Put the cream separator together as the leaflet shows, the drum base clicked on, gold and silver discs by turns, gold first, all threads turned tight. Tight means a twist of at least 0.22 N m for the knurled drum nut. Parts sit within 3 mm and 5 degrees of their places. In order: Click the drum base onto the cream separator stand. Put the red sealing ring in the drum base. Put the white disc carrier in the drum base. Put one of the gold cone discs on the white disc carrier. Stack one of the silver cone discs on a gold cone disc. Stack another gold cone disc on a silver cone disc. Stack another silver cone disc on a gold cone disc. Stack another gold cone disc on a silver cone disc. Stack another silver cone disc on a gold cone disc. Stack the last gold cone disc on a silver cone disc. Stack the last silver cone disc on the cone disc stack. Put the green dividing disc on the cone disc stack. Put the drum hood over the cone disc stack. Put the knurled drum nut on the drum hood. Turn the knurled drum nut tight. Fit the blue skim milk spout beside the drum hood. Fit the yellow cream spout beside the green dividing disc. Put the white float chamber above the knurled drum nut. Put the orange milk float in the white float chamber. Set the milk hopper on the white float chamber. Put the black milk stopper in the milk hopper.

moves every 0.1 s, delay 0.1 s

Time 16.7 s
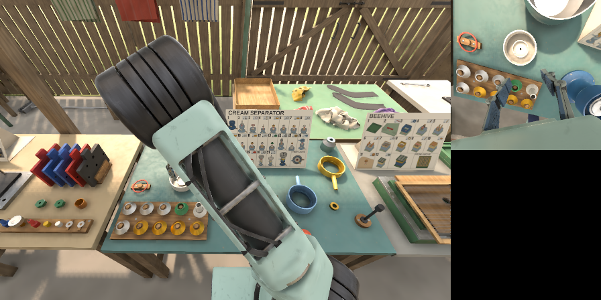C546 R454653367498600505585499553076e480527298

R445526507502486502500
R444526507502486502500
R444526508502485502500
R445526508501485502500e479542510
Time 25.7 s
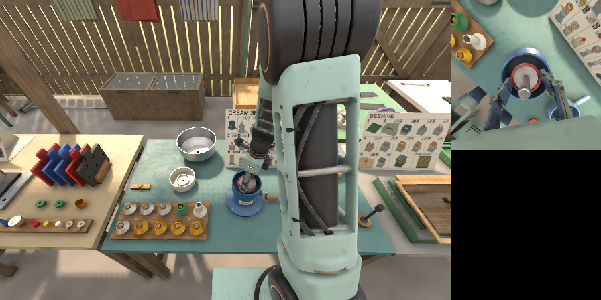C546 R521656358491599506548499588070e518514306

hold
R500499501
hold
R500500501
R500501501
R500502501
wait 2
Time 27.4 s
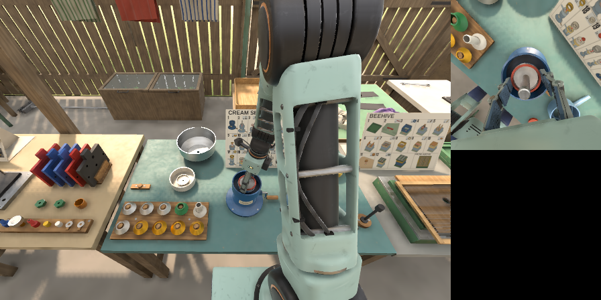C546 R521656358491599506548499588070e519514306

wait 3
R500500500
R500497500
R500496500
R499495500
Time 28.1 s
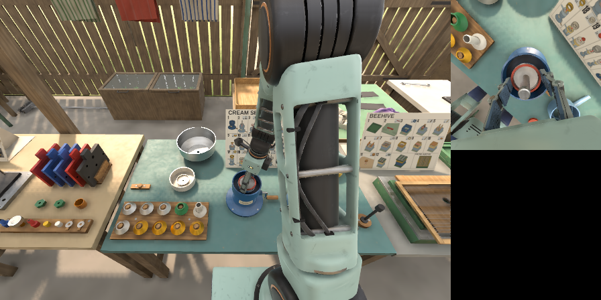C546 R521656358491599505548499588070e519514305

hold
hold
hold
hold
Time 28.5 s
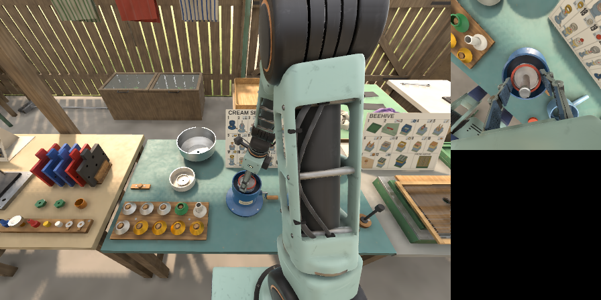C546 R521655358491599506548499588070e519513304

R500502500
R500503500
R500504500
R500504500
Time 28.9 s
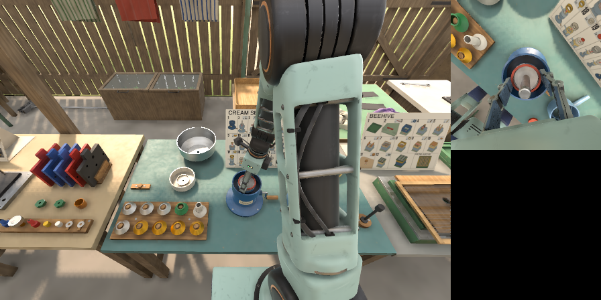C546 R521656358491599506548499588070e519513305

R500503500
R500504500
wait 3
R500503499500500500510
R500502499500500500507
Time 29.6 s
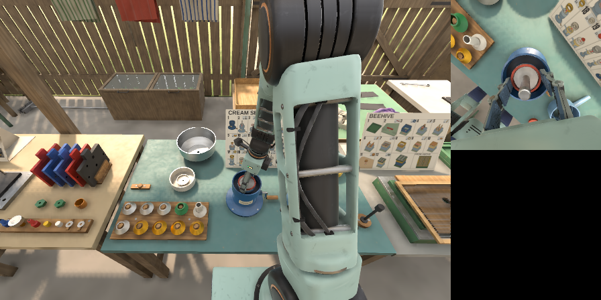C546 R521656358491599506548499588071e519514306

hold
R500499500
hold
hold
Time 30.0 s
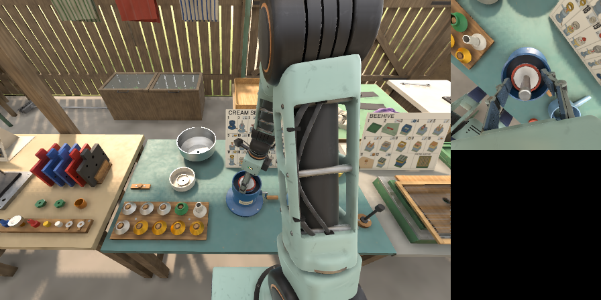C546 R521657358491599506548499588078e519514306

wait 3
R500499500500500500503
R500497500
R499489500
R497480500
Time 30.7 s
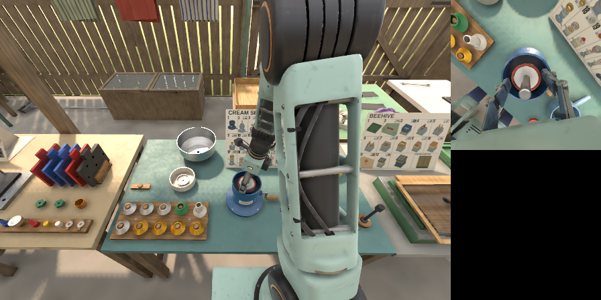C546 R521656358491599506548499588081e519514305

R491468498500500499500
R484461495
R469464490499500498500
R458478487498501497500e487493475
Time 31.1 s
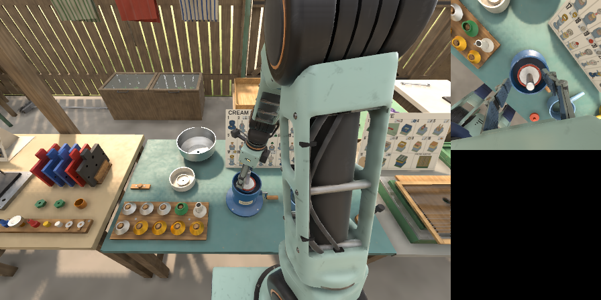C546 R517643357491599506548499588081e518508294

R452504486498501497500e477502493
R452527485498500498500
R454538486498500498500
R455540486499500498500
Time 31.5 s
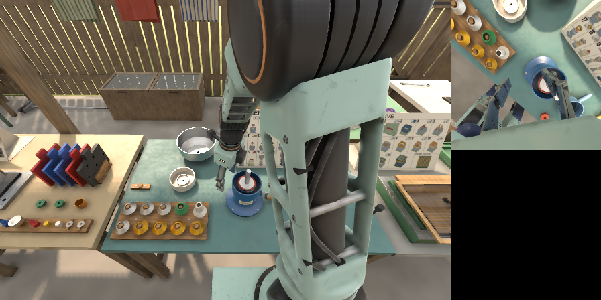C546 R497643351495600504549499587081e510508290

R456539486499500498500
R459536487499501499500
R467529490499501500500
R476522492499500500500
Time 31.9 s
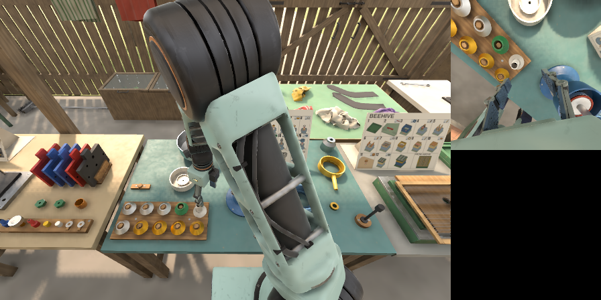C546 R479660345499600502549499587081e494517297

R485513495500500500500
R492506498
R497502499
R499501500
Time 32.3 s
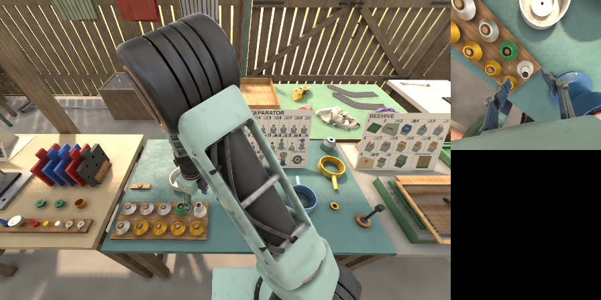C546 R471666343500600501550499587081e487522298

R499501500
hold
hold
hold
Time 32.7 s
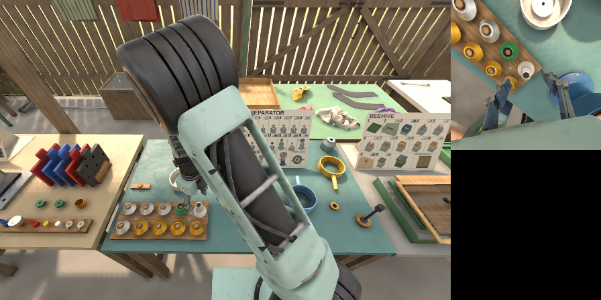C546 R470667343500600501550499587081e487522299

R500512500500500500463
R500524500
R500525500
R500520500
